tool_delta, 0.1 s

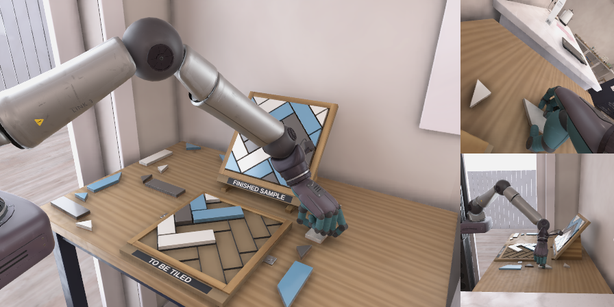R 205 495 678, 0 100 0, 78 0 -63, 22, tips 16 20 106, 17 71 107, 7 43 74, -10 40 66, -22 39 59. Base. Camera 501, 0 40 92, 100 0 0

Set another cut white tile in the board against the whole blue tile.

R500500500500500500499t500499500i500498500m500501499r500500500l500500500 B500500500
